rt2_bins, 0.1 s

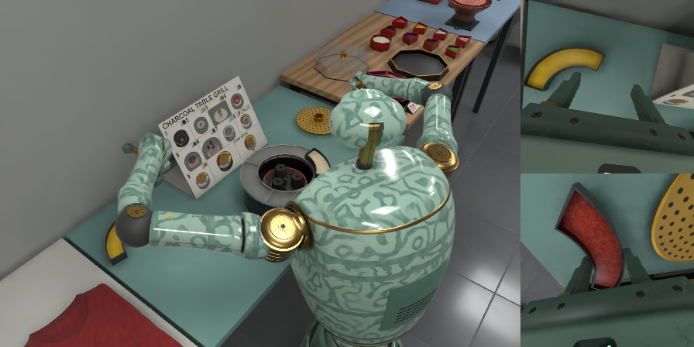R 605 -444 53, 8 -19 -98, 91 41 0, 50. L 577 411 147, 38 13 -92, 33 -94 0, 81. Base. Camera -487 624 1130, 64 -37 -67, -50 -87 0

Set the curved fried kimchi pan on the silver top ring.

0 125 142 139 128 128 135 161 128 128 128 128 128 128 68 128 128 128
